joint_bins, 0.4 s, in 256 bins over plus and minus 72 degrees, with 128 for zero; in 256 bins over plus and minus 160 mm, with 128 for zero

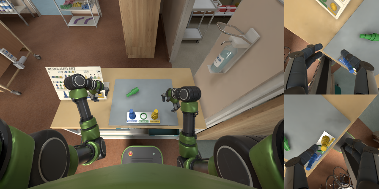R joints 0 -9 135 24 -95 148, 409 -175 1054, -2 -1 -100, -76 -65 2, 70, tips 0 -44 145, 12 43 147, -12 43 147. L joints 17 3 124 38 -107 123, 467 276 1060, 3 5 -100, 55 -84 -3, 47, tips 0 33 145, 12 -31 147, -12 -31 147. Torso joints 742. Base. Head 0 60. Camera 99 0 1731, 50 0 -87, 0 -100 0

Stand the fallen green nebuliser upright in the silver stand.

150 134 111 140 128 104 141 128 128 128 128 128 128 128 128 128 121 129 118 129 129 108 95 128 128 128 128 128 128 128 128 128 128 128 128 128 128 128
